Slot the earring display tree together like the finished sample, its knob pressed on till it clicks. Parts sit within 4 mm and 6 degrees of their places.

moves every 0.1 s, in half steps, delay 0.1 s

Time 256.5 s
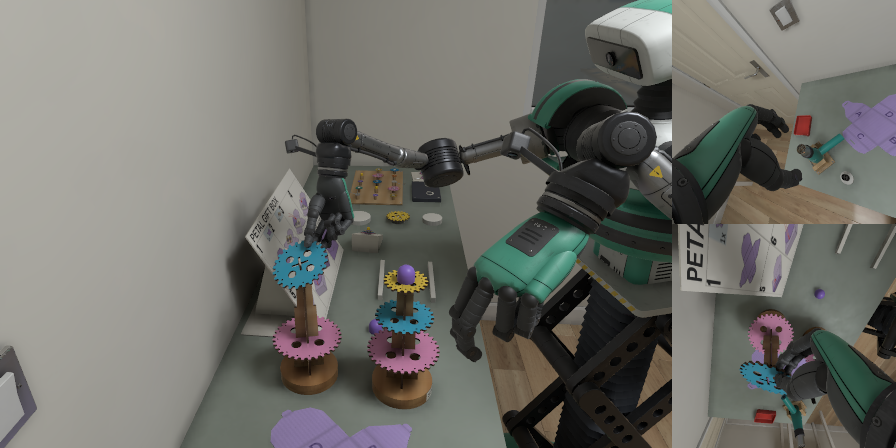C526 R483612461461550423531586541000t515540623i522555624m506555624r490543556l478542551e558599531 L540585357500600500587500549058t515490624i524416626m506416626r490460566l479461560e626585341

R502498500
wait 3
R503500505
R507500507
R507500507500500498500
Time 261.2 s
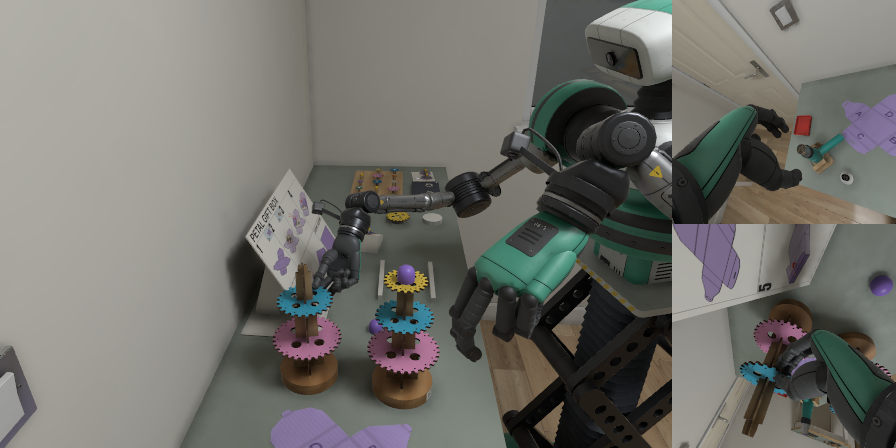C526 R485639463453504412503600503000t515540623i522555624m506555624r490543556l478542551e580626546 L540585357500600500587500549058t515490624i524416626m506416626r490460566l479461560e626585341

R500514500500500498500
hold
hold
hold
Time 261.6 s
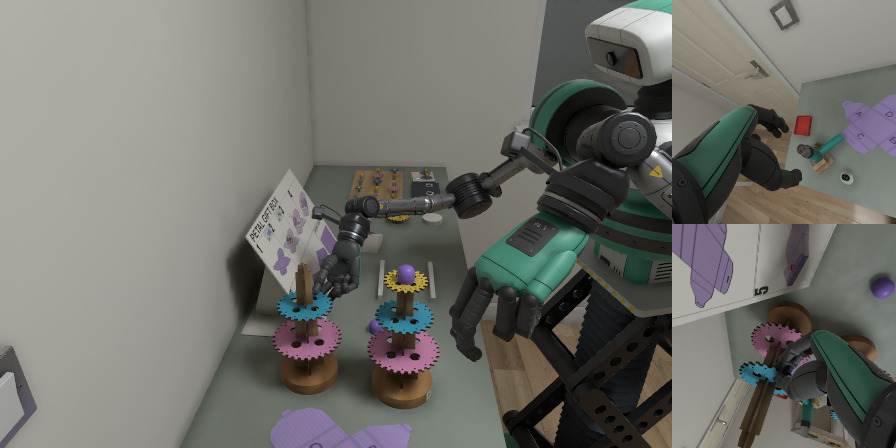C526 R485642463453504412503600503000t515540623i522555624m506555624r490543556l478542551e580626545 L540585357500600500587500549058t515490624i524416626m506416626r490460566l479461560e626585341

Rt500505498i500497498m500498499
Rt500500499i500499500m500499500
Rt500499500i500501500m500501500
Rt500499500i500502500m500502500
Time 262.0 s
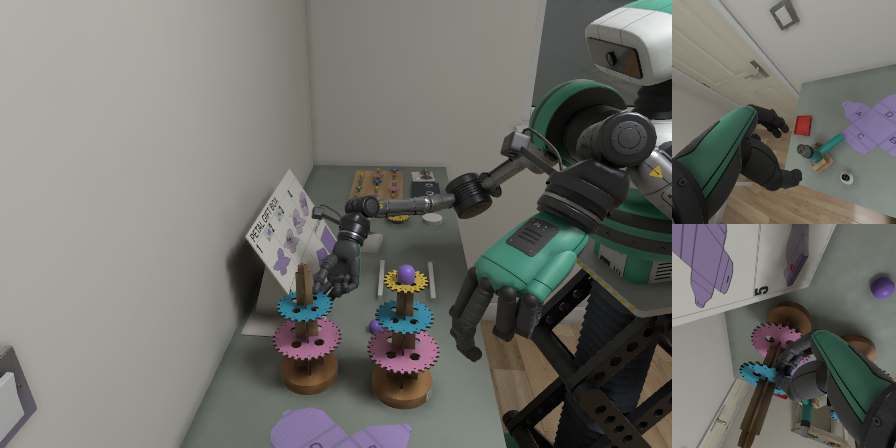C526 R485642463453504412503600503001t515539623i523555624m506555624r490543556l478542551e580626545 L540585357500600500587500549058t515490624i524416626m506416626r490460566l479461560e626585341

Rt500499500i500503500m500503500
Rt500498500i500503500m500503500
Rt500493501i500506501m500506501r500498504l501498502
Rt500493501i501506501m500506501l500499503
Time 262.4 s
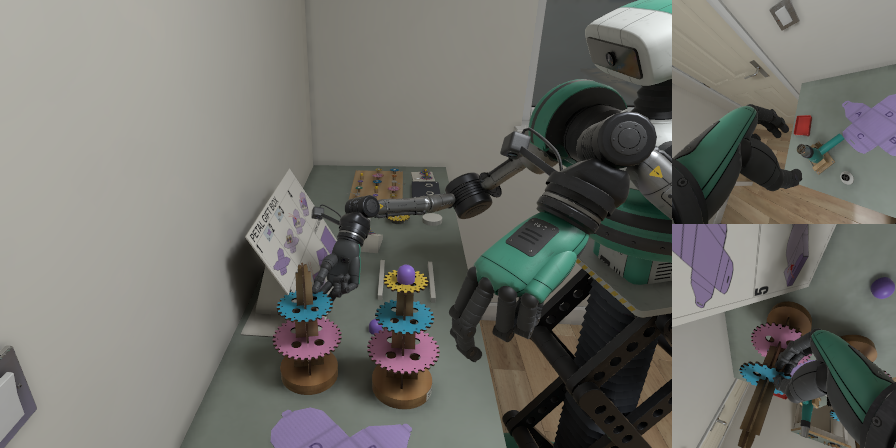C526 R485642463453504412503600503006t514537623i523558624m506558624r490543556l478542551e580626545 L540585357500600500587500549058t515490624i524416626m506416626r490460566l479461560e626585341

Rt500494501i501505501r500498507l501498506
Rt501496501i501503501m500503501r500499505l500500504
Rt501498500r500500504l500499502
Ri500501500r500500502l500500502
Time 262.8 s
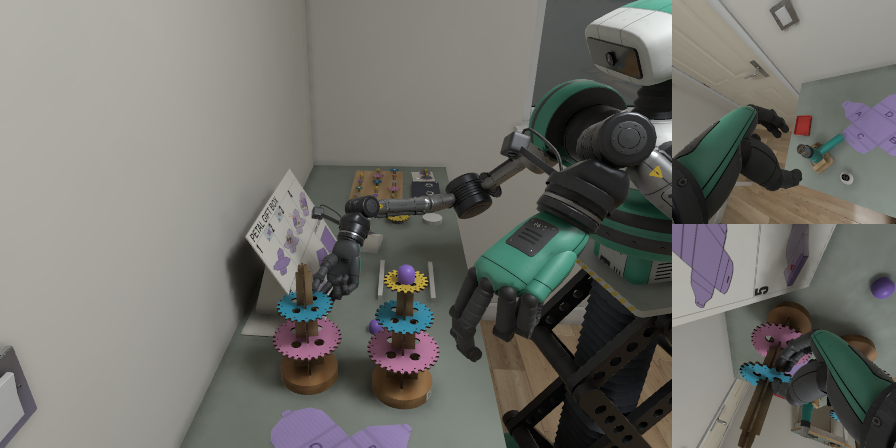C526 R485642463453505412503600503019t515530625i524564625m506564625r490540563l478540556e580626545 L540585357500600500587500549058t515490624i524416626m506416626r490460566l479461560e626585341

Rr500500502
Rr500500502
Rr500500502l500500501
Rl500500501
hold
R503500505
R513500519l501499501e514508511
R523500539500504498500t500498500i500501500m501501500
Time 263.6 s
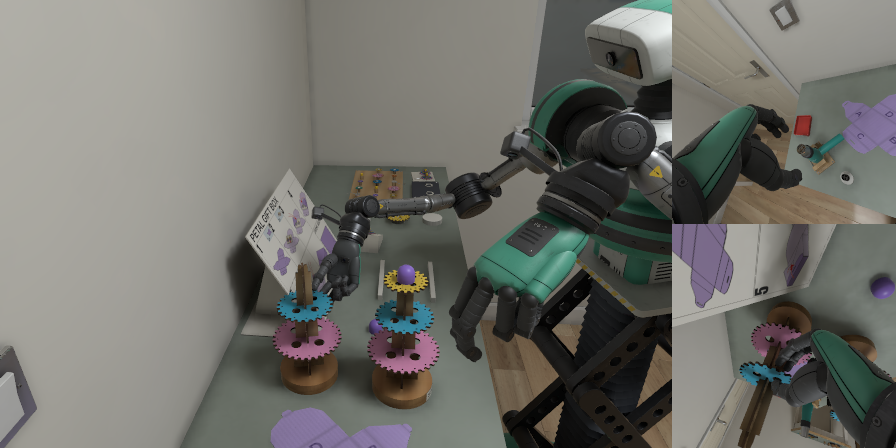C526 R485642463453504412503600503020t515529624i524565625m506565625r490541566l478540559e580626545 L540585356500600500587500549058t515490624i524416626m506416626r490460566l479461560e626585341

R538502567502514492500
R546502587500526488500t500499500
R552506598501532484500
R552508598499534484500
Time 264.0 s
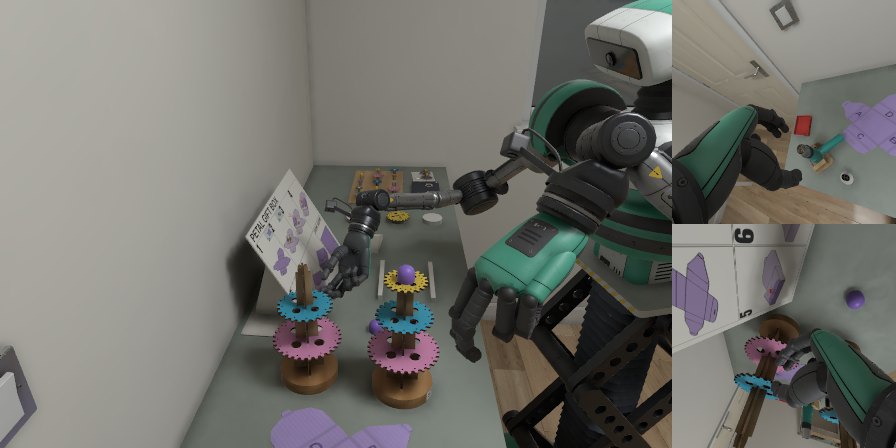C526 R491642476445508417508600504023t515528624i524565625m507565625r490540566l479539560e588628555 L539585356500600500587500549058t515490624i524416626m506416626r490460566l479461560e626585341

R550510596499534484500
R548512595501536484500e568486557
R546512597502536482500e567482550
R546512597502536482500e566478548
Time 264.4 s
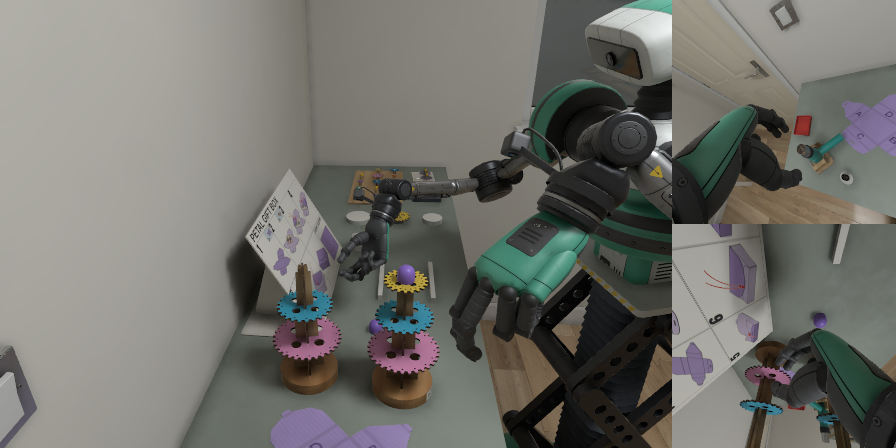C526 R500645496429515432520598500023t515528624i524565625m507566625r490540566l479539560e602625568 L540585357500600500587500549058t515490624i524416626m506416626r490460566l479461560e626585341

R546512597501536484500
R546514597501536484500
R545512599500536482500
R545512599500536482500
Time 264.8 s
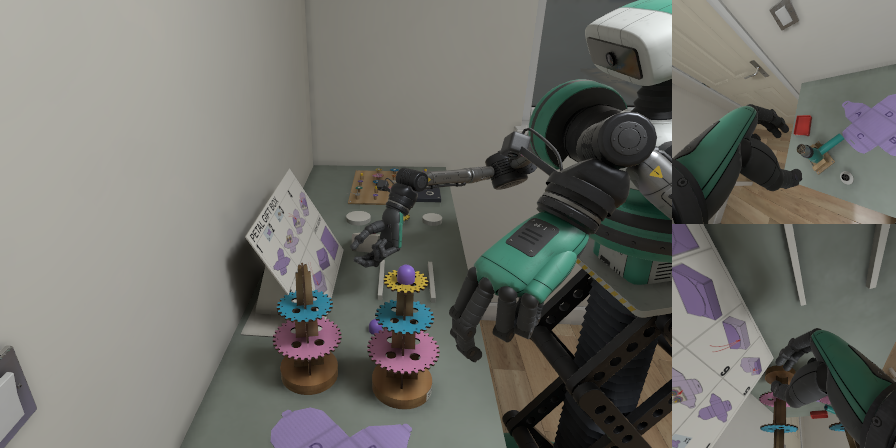C526 R509648516416525451531595495023t515528624i524565625m507566625r490540566l479539560e615620578 L540585357500600500587500549058t515490624i524416626m506416626r490460566l479461560e626585341

R543512598502536482500e560482518
R543514598502536482500e558490508
R543514600502536482500e553496500
R541514600502536482500
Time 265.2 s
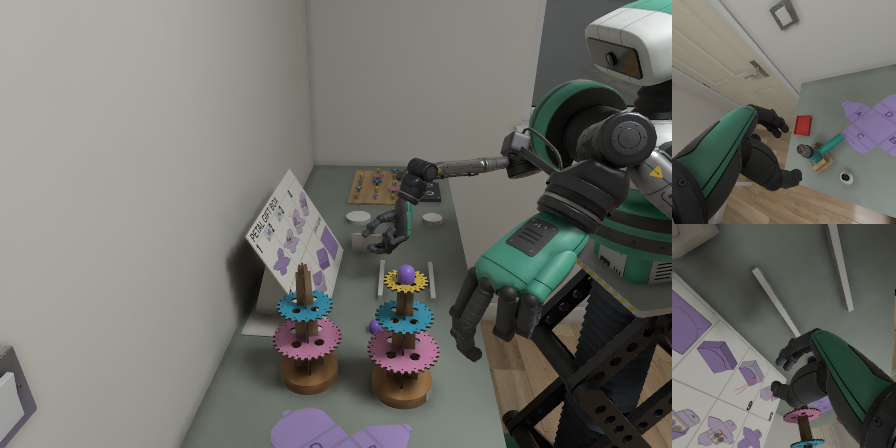C526 R518651536411536472541590487023t515528624i524565625m507566625r490540566l479539560e627616582 L540585357500600500587500549058t515490624i524416626m506416626r490460566l479461560e626585341

R541514600500536480500
R541514600500536480500
R541514600500534480500
R541514600502534482500
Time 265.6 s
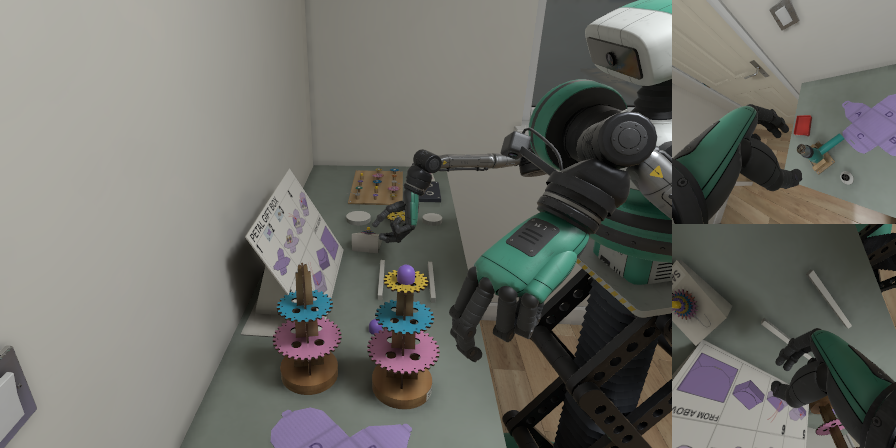C526 R526654557412548493548585477023t515528624i524565625m507566625r490540566l479539560e636615582 L540585357500600500587500549058t515490624i524416626m506416626r490460566l479461560e626585341

R541514602500534480500
R539514602500534480500
R537512601500532480500
R537512599500532480500
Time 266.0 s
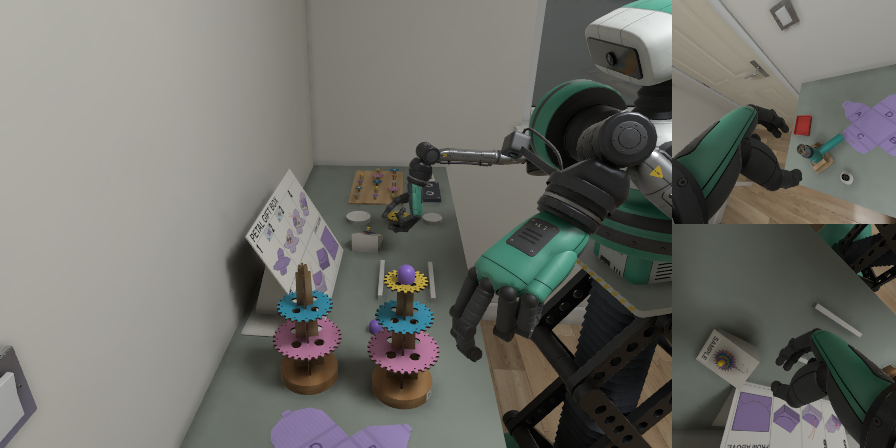C526 R534657577420559512552578465023t515528624i524565625m507566625r490540566l479539560e640614581 L540585357500600500587500549058t515490624i524416626m506416626r490460566l479461560e626585341

R537512599500532480500
R537512599500530480500
R537512601500530480500
R537514601500530480500
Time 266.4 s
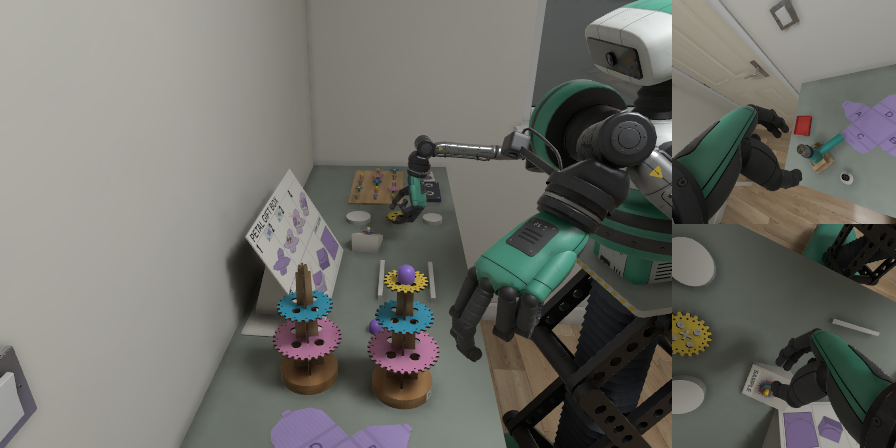C526 R542660598433569527554570454023t515528624i524565625m507566625r490540566l479539560e640612583 L540585357500600500587500549058t515490624i524416626m506416626r490460566l479461560e626585341

R535516599500530480500
R534520595500532480500
R527532577500530480500
R520546555500528482500
